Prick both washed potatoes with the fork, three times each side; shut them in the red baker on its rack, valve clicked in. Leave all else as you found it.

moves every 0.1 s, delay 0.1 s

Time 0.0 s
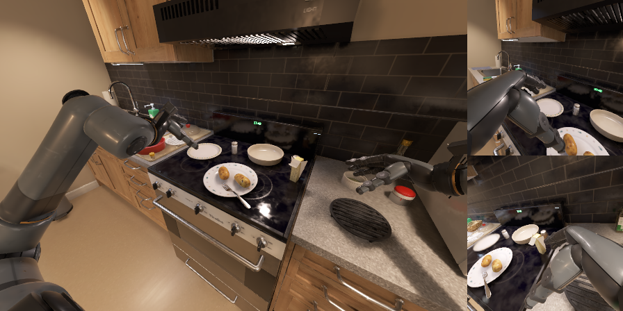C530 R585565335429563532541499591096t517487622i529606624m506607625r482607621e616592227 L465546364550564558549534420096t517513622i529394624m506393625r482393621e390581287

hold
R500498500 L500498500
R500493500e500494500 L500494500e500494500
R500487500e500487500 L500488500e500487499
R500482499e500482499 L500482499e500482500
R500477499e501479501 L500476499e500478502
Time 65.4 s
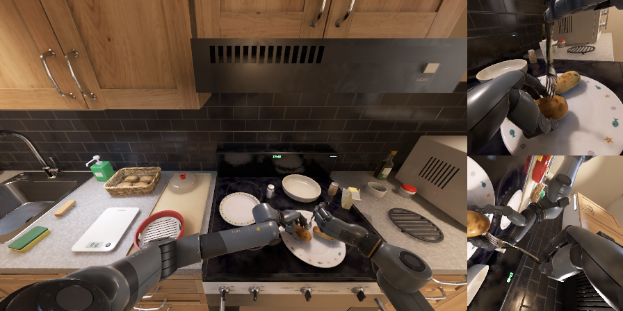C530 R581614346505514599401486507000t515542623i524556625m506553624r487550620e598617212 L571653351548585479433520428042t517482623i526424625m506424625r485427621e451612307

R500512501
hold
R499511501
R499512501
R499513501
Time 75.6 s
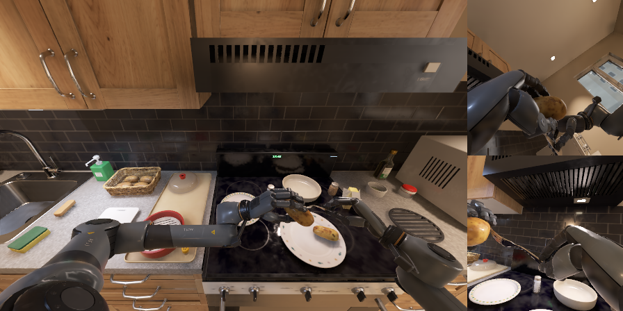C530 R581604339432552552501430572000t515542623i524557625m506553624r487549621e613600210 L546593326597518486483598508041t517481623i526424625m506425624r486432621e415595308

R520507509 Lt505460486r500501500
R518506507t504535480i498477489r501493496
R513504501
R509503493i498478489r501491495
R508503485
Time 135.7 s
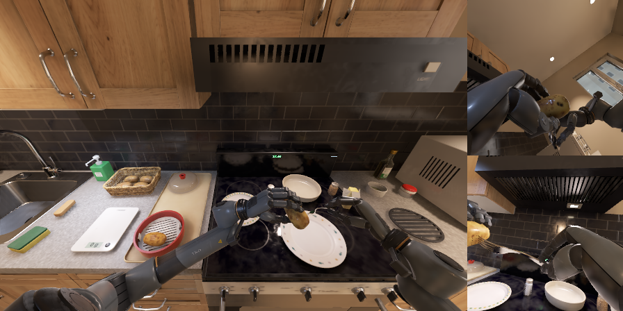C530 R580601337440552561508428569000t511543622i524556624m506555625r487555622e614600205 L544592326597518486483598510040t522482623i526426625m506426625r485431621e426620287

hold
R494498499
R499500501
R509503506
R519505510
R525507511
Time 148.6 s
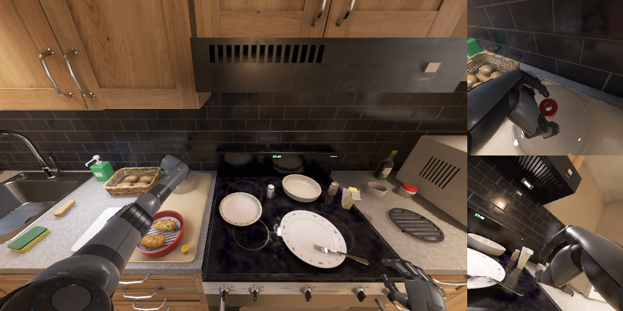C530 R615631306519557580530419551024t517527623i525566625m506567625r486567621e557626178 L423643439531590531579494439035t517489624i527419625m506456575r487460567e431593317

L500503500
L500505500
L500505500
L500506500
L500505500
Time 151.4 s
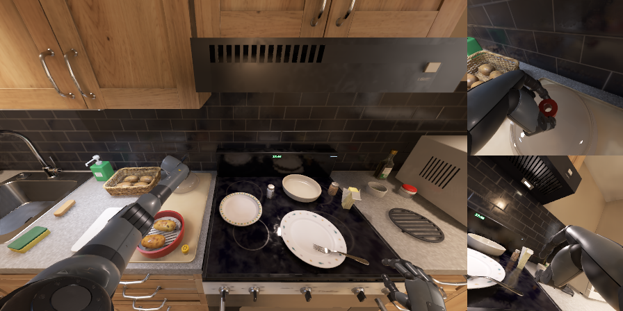C530 R615631306519557580530419551024t517527623i525566625m506567625r486567621e557626178 L423644438531590531579494439016t517477623i525433625m506456567r487460559e431593317

L500465499
L500464498500501500500t502486497i499514496m500499498r500499499
L500470494500504500500t502483496i498516495
L499483480500511500500t502481495i498519494r500498499
L497493465500518500500t503479495i498521493
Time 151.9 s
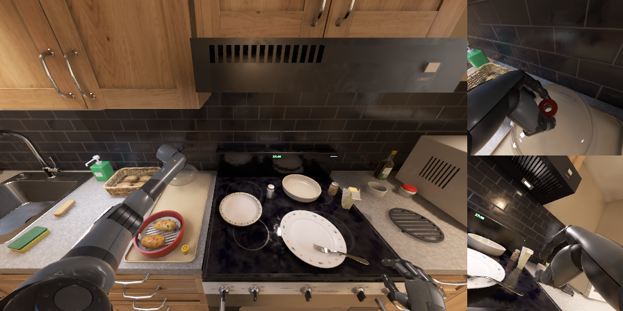C530 R615631306519557580530419551024t517527623i525566625m506567625r486567621e557626178 L423628436532590530576494436016t516477623i525433625m506455563r487458557e425591316

L496498453500524499500t504476493i498523491e451510456
L497498446500527499500t505475493i498524491e451503452
L499499443500529500500t506475493
L500499444499530500500
L499500445499530500500
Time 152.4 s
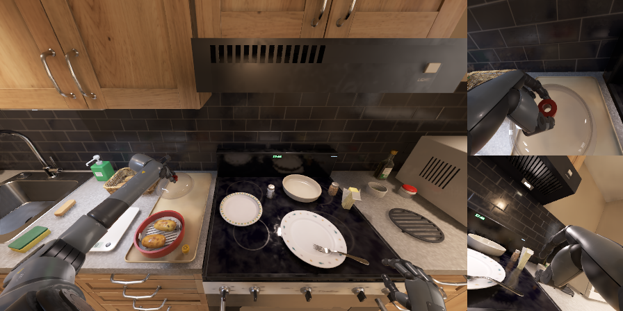C530 R615631306518557580530419551024t517527623i525566625m506567625r486567621e558626178 L423627408542590512538495408015t515476623i525434625m506455563r486457556e401595293

L499500445499529500500
L499500444499529499500
L499500445499529499500
L499501445499530499500
L500501445499530500500
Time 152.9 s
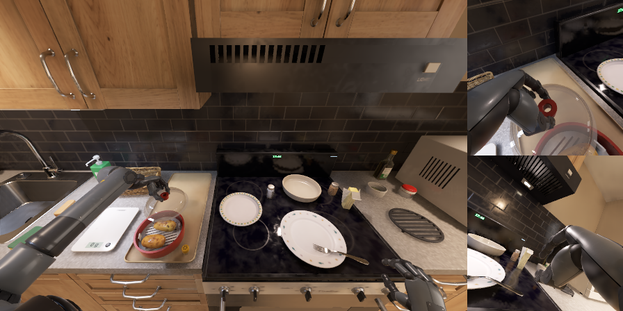C530 R615631306519557580530419551024t517527623i525566625m506567625r486567621e557626178 L422627377541590488485494401015t515476623i525434625m506455563r486457556e389592272

L500500447499528500500
L500500454499524499500
L500500469499516499500
L499500484499509499500
L499501494t507475493
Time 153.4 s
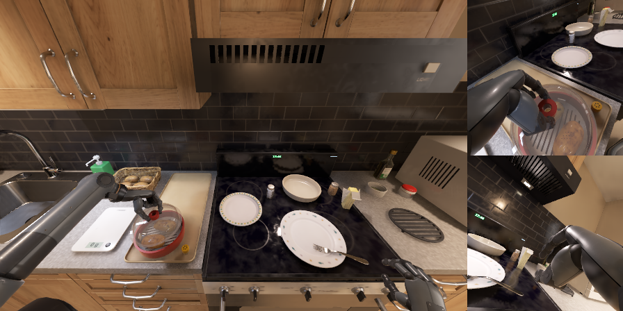C530 R615631306519557580530419551024t517527623i525566625m506567625r486567621e557626178 L422627354533590473448494415015t515476623i525434625m506455563r486457556e386592259

hold
hold
hold
L501502500
L503505501
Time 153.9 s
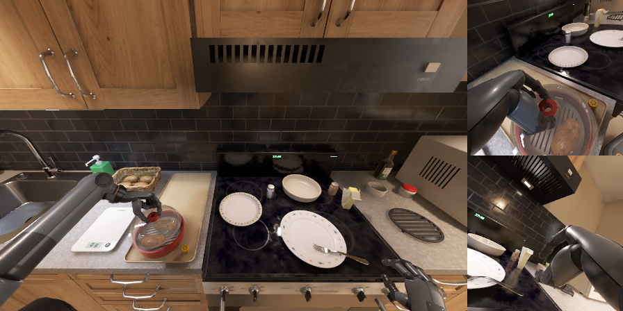C530 R615631306519557580530419551024t517527623i525566625m506567625r486567621e557626178 L422628353533590471445494417016t517476623i525433625m506455563r486457556e386592259

L503507501
L503508501
L502508500
L501508500
L500508500
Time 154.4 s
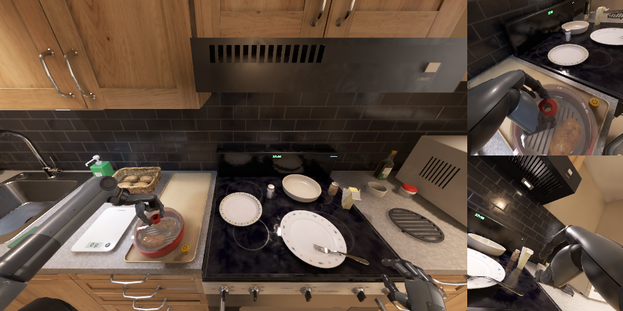C530 R615631306519557580530419551024t517527623i525566625m506567625r486567621e557626178 L423632353533590471445494417016t517476623i525433625m506455563r486457556e387593259

L500507500
L500505500
hold
hold
L500500500t504481495i498519494
Lt501494499i499506499
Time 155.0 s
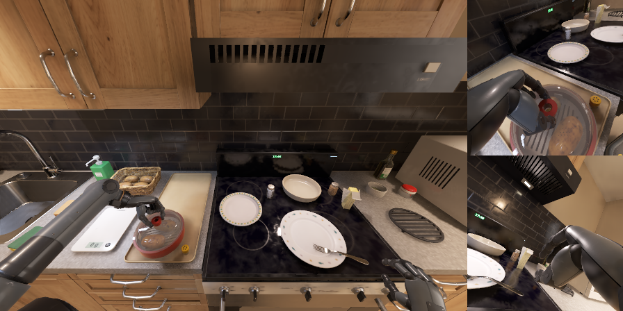C530 R615631306519557580530419551024t517527623i525566625m506567625r486567621e557626178 L423635353533590471445494417016t517477623i525433625m506455563r486457556e388594259

Lt500501500i500499500
Lt500501500i500499500
Lt500502500i500499500
Lt500502500i500498500
Lt500505500i500495500m500500502r500501502
Lt500511500i501489500m500501505r500502505
Lt501511500m500502507r500503506
Lt500505500m500501507r500502507
Lm500500506r500501505
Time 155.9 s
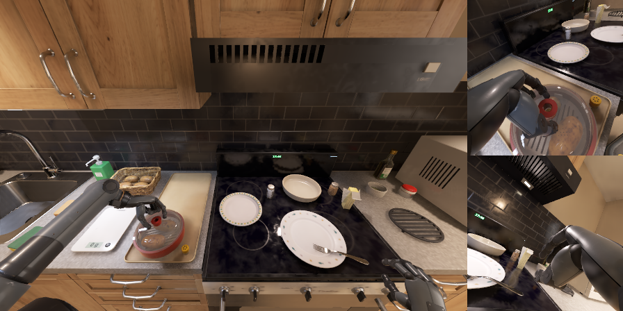C530 R615631306519557580530419551024t517527623i525566625m506567625r486567621e557626178 L423635353533590471445494417030t516486624i526424625m506456567r487458559e388594259

Lt500498500m500499504r500500504
hold
Lm500500501
Lm500500501
L500498500
L501496499
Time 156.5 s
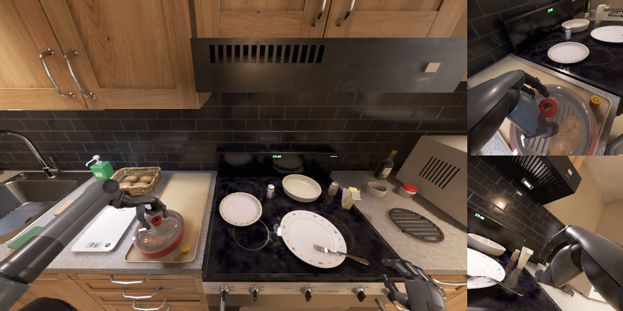C530 R615631306519557580530419551024t517527623i525566625m506567625r486567621e557626178 L423635353533590471445494417033t517488623i527420625m506456574r487460566e388594259

L504492497501501501500
L510490494502503502500
L522495487504506503500
L534503481506509505500
L540508477507511506500
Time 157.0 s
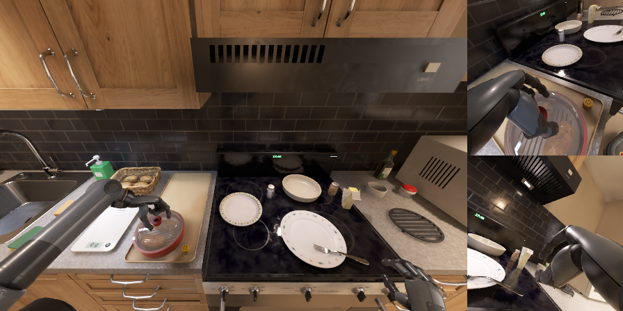C530 R615631306519557580530419551024t517527623i525566625m506567625r486567621e557626178 L430632349528592474440495420033t517488623i527420625m506456575r487460566e387594257

L543510475508512506500
L541512476508511506500
L537515478507509506500
L525522485504506504500
L513527492502504501500
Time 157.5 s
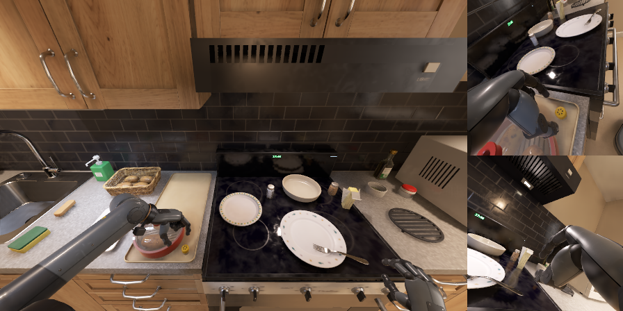C530 R615631306519557580530419551024t517527623i525566625m506567625r486567621e557626178 L449638338513597482427498432033t517488623i527420625m506456575r487460566e387595250

L504521498501502500500
L500512500
L500505500
hold
hold
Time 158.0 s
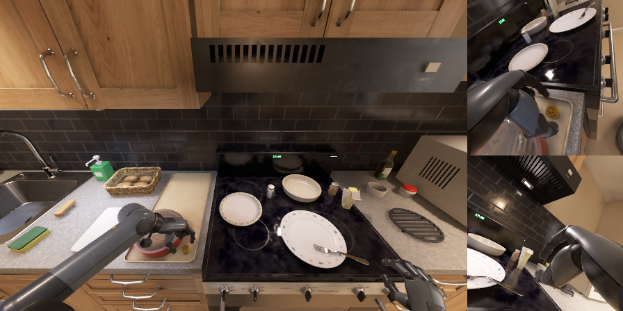C530 R615631306519557580530419551024t517527623i525566625m506567625r486567621e557626178 L453647336512598484424498435033t517488623i527420625m506456575r487460566e389597249

hold
L499502501
L499505502t500497500i500503500
L500508502t500492500i499508500
L500511501t500488500i499512500
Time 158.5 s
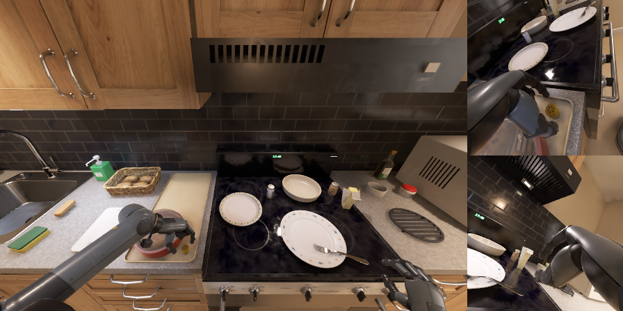C530 R615631306519557580530419551024t517527623i525566625m506567625r486567621e557626178 L452649336512598484424498435031t517486623i526421625m506456575r487460566e389597249

L500511500t500489500i499512500
L500510500t500490500i499511500
L500507500t500492500i499506500
Lt500497499i499507498m500500499
Lt502488496i499517493m500500497r500500498
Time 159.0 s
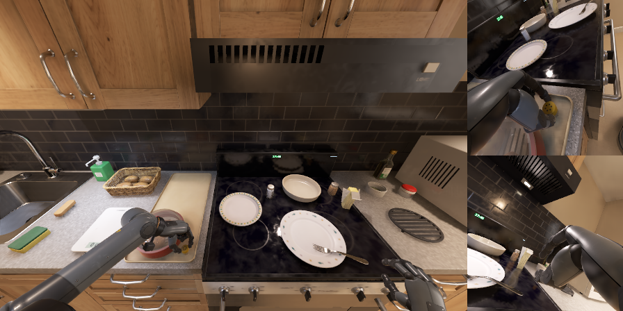C530 R614631306519557580530419551024t517527623i525566625m506567625r486567621e557626179 L453653337512598484424499435011t517473624i525434626m506456575r487460565e389599250

Lt503477491i498527488r500500497
Lt503475491i498527488m500500497
Lt504474490i498527488m500500497r500500497
Lt504472489i497530486m500500497
L498502500m500500497r500500497
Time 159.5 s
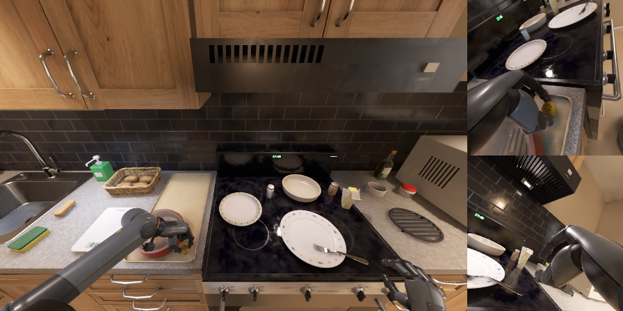C530 R615631306519557580530419551024t517527623i525566625m506567625r486567621e557626178 L453653337512598484424498435009t515471622i525436624m506456571r487460562e390599250

L498501500t505473490m500500497r500500497
L498498500
L498493500t507475491i498529487m500500497r500499498
L498480500i498528488m500500497
L499467500t508477492i498526489r500499499
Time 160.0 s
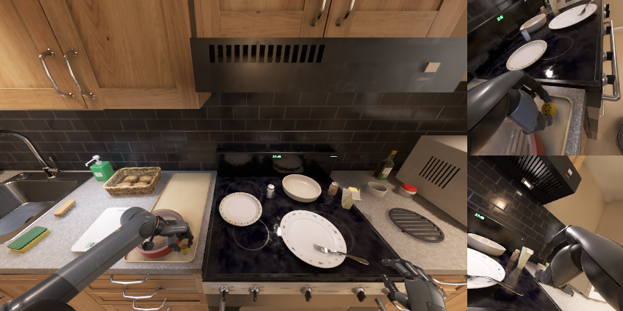C530 R615631306519557580530419551024t517527623i525566625m506567625r486567621e557626178 L453652336512598484424498435008t513471622i525436624m506456567r487459558e389598250

L499459500
L497457501t507481494i498522491m500499499r500499499
L490460506t507480494i498523491m500499499
L480466511i498522491r500499499
L470478517t505480494
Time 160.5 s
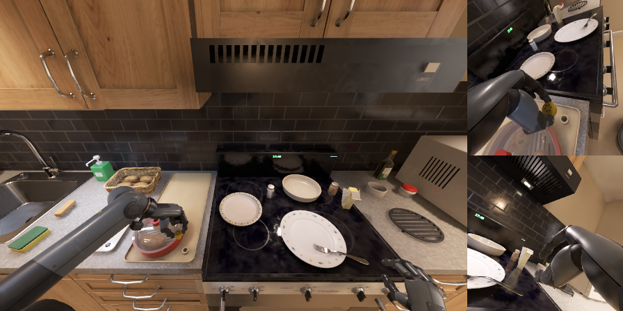C530 R615631306519557580530419551024t517527623i525566625m506567625r486567621e557626178 L449629338511598484424498435010t516472623i525437625m506455564r487458557e386593251

L464489520t505480494i498521492
L461496521t505483495i499517494
L461500521t505481494i498520492e498495511
L464500519t505479494i498521492e498494512
L471500515t505478493i498522491e499496510
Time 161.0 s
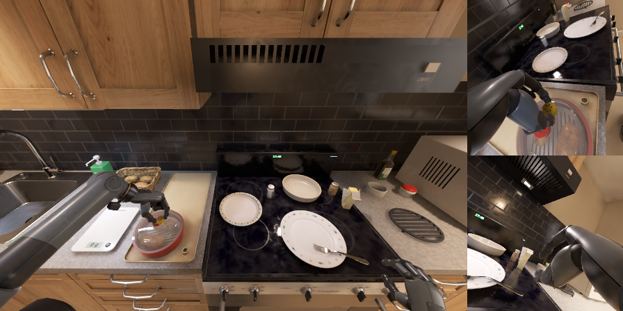C530 R615631306519557580530419551024t517527623i525566625m506567625r486567621e557626178 L429625349512598484424498435010t516472623i525437625m506455563r486457556e386591257

L482499510t505477492i498523490e499497507
L491500505
Lt505480494i498520492
Lt505488497i499513496
Lt504491498i499510497
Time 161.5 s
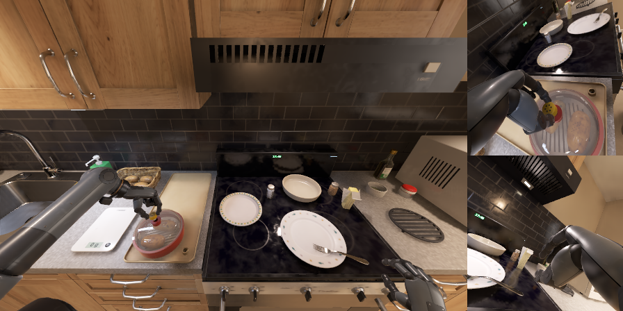C530 R615631306519557580530419551024t517527623i525566625m506567625r486567621e557626178 L422625353512598484424498435010t516472623i525437625m506455563r486457556e385590260

hold
hold
Lt502489498
hold
hold
